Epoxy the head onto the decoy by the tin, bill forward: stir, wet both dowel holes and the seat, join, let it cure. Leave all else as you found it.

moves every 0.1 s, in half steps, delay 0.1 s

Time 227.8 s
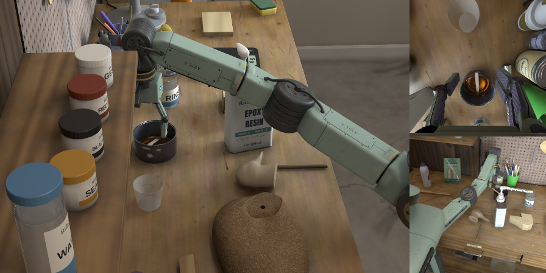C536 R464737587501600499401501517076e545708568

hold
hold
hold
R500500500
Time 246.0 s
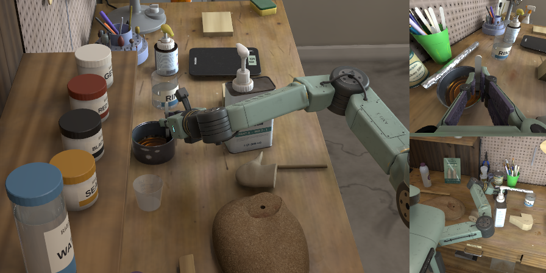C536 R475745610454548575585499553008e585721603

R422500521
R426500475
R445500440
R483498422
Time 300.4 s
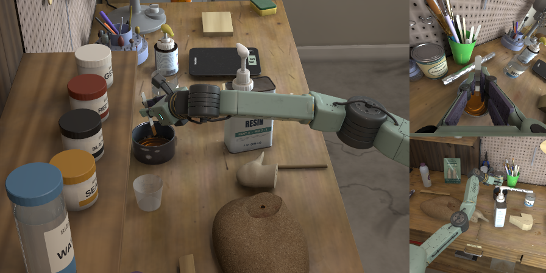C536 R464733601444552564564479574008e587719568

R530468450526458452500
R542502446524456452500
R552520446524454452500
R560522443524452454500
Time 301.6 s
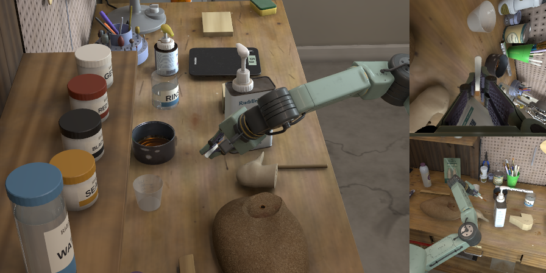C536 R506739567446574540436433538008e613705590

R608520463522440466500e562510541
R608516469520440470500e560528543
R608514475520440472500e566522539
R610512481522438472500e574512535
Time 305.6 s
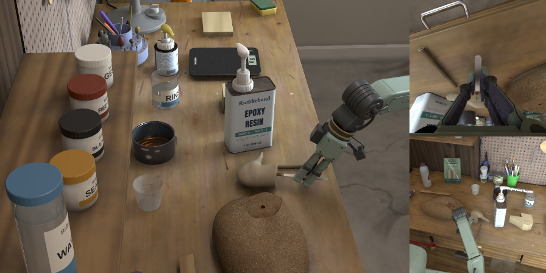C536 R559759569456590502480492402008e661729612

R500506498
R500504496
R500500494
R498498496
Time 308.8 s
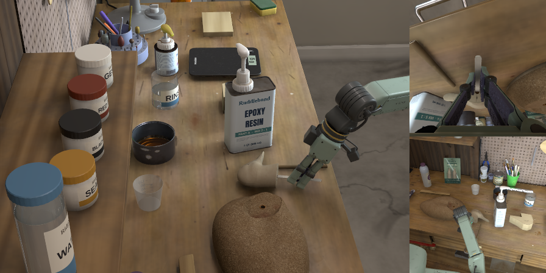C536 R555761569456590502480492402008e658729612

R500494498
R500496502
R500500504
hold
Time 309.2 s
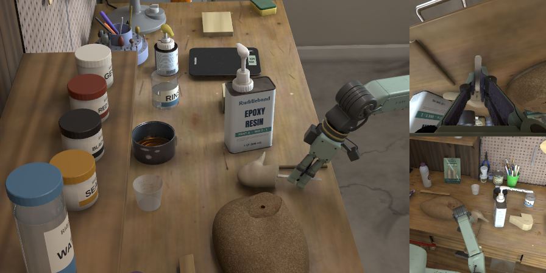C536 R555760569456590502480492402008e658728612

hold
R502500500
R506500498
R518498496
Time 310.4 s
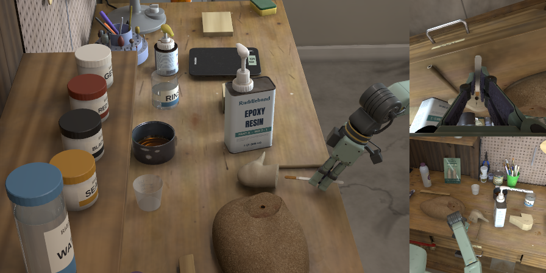C536 R569760566456590502480492402008e668730612

R506502496
hold
R500500500
hold
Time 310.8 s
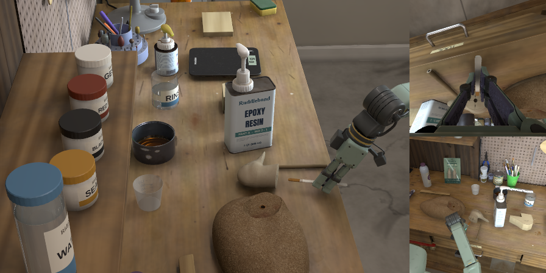C536 R570760565456590502480492402008e669730612

hold
hold
R520454484496516502500
R536414468490532504500
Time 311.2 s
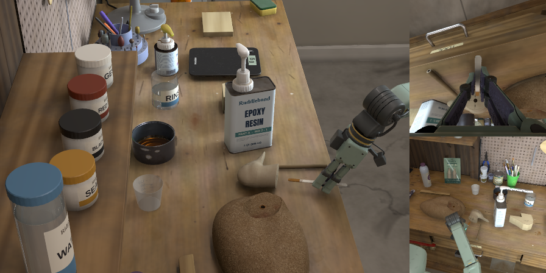C536 R570760564456590502479492403008e669730612

R514416464488546506500
R474450472486554506500
R434478481482562508500
R410492487480566514500
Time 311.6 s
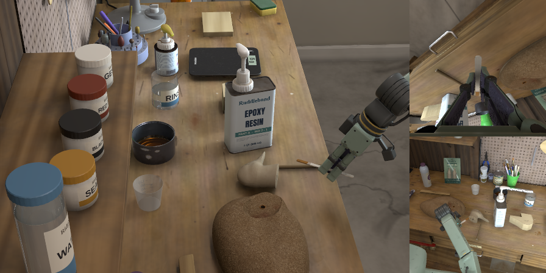C536 R570745558454588510446482418008e665716610

R398496493480566518500
R394496501480566520500
R390494505480566522500
R388492511480566524500
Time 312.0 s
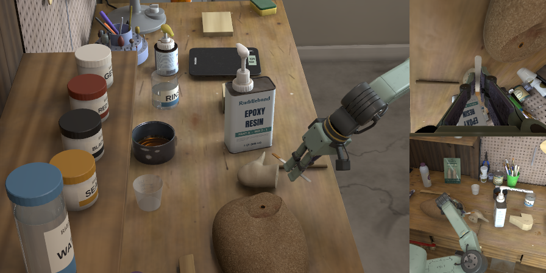C536 R548744557452585521417464457008e646705605

R388490517478564526500e416496469
R388488523478562528500e418506469
R390486529478562528500
R388484533478562532500
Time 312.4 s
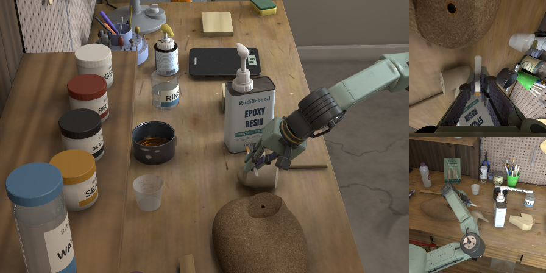C536 R524741560450580531416446505008e627703598

R392482539478560534500
R396480545478558536500
R400478549478558538500
R404478553478556538500
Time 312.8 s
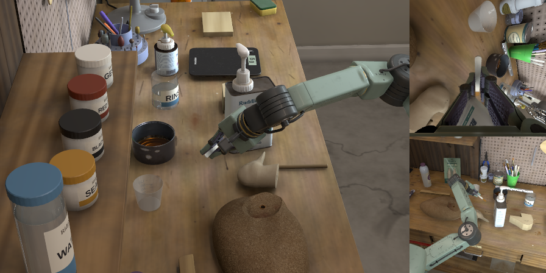C536 R501737569447574541443433549008e612705590

R410476557476554540500
R415476561476554544500
R423476561478552544500
R429476563476552546500
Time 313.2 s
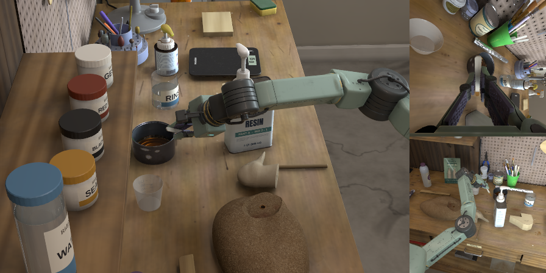C536 R482732581446567550489435575008e600709581

R437478563476550546500
R441482563476548548500
R452492556478544548500
R464506552478542548500
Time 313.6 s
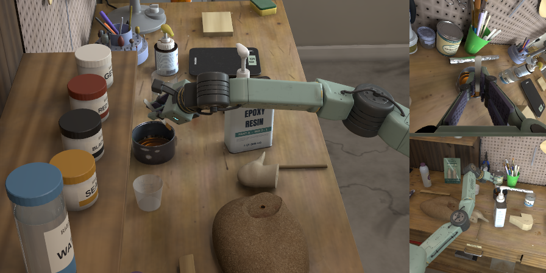C536 R468727593445559559537455581008e590713570

R478530546480538546500
R492552536480532542500
R504572530482530540500
R510578524484526536500
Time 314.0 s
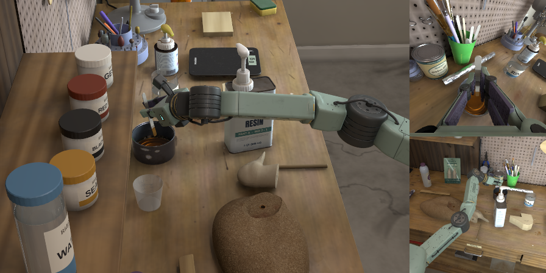C536 R465735602443551565568485571008e588719569

R508560512490516522500
R504532504
R502512500
hold
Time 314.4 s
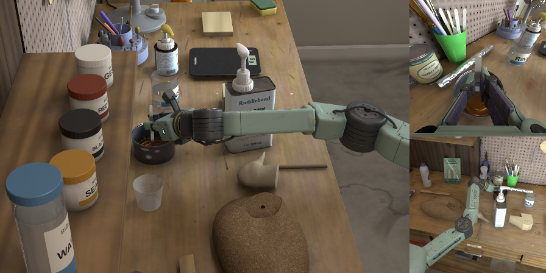C536 R466745604443547568576498565008e590727574

R500504502
R498492500500498496500
R494450488510486480500
R488410478518474466500
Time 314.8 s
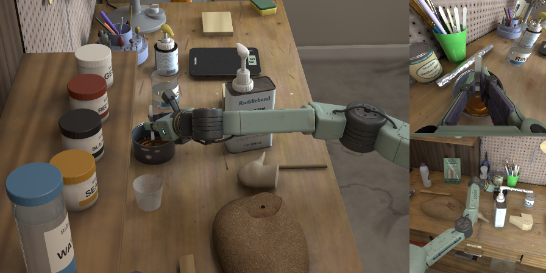C536 R466744604444548567575496566008e590727574

R492424480514478472500
R498470492
R498500502
hold
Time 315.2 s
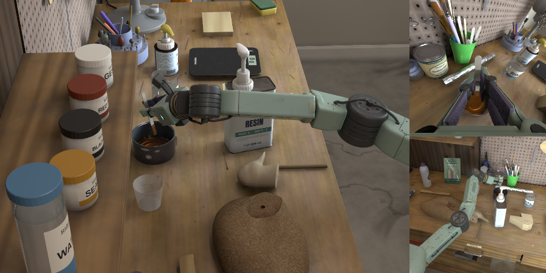C536 R465732601444551564565479573008e588718568

hold
hold
R506480484510484480500
R514460464520466460500
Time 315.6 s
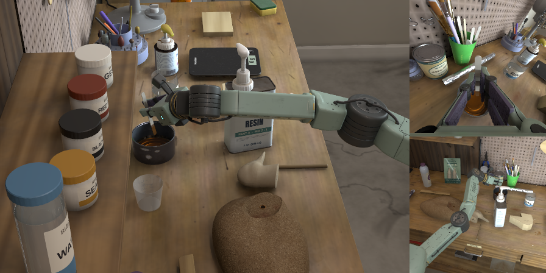C536 R465732601444552564564478574008e588718568

R530468448526458450500
R544500446524458452500
R554520444526454452500
R559524441524452452500
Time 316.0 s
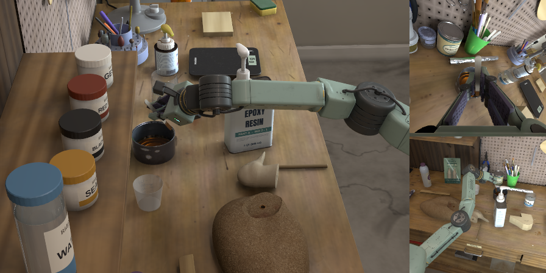C536 R472728590444560557526447581008e591712571

R567524439524450454500e540490544
R573526439524450456500
R580528443524448458500
R586526443524446458500
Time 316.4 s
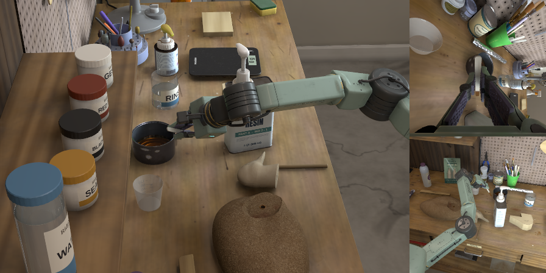C536 R486733577445567549478431569008e601710581

R592524447522446460500
R596524451522446462500
R598524455522444464500
R602520459522442466500
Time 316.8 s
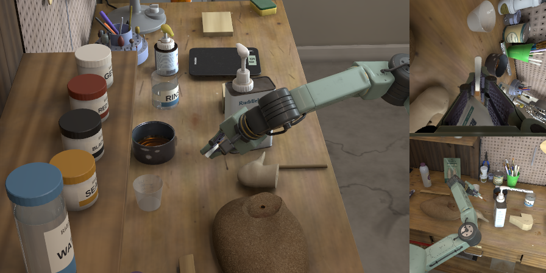C536 R506738567446574540436433538008e613705590

R608518463522440466500
R610516469522440468500e570496535
R610514475520438470500
R612514479520438472500
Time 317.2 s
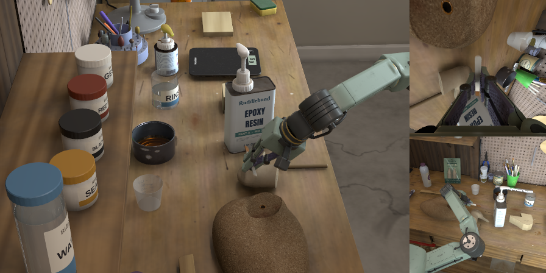C536 R529742559449580530415448493008e627703598

R610510485520438476500
R610508491520436478500
R608506497520434478500
R604504501520434480500
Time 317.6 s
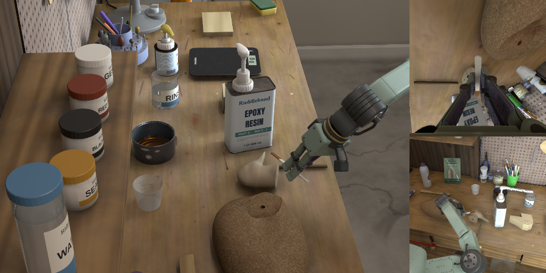C536 R553744557451585519422466447008e646705605

R596504507518434484500
R586506511516438486500
R562516515514446490500
R534528518512456492500
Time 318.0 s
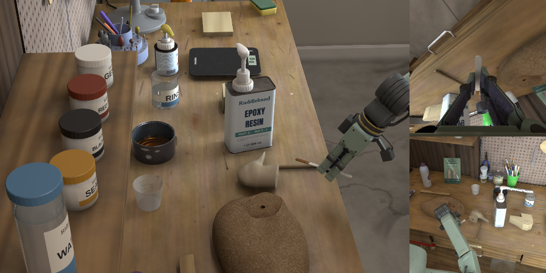C536 R572745558454588508453483414008e665714609

R508542518508468494500
R488550520506476496500
R478556520506480498500
R476552518506482498500
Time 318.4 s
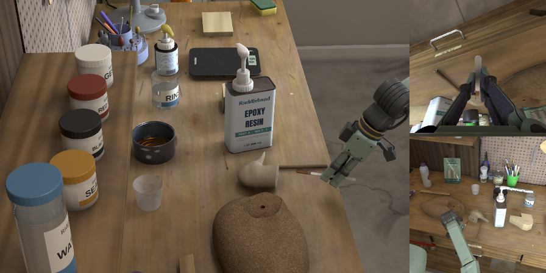C536 R573755562456590503473490404008e671724611

R484532510504490500500
hold
R500500500
hold
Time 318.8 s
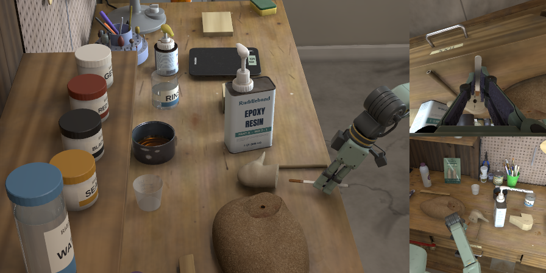C536 R570760564456590502480492402008e670729612

hold
hold
hold
hold
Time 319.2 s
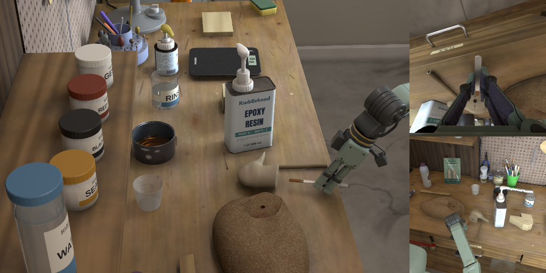C536 R570760564456590502480492402008e670729612

hold
R498500500
hold
hold
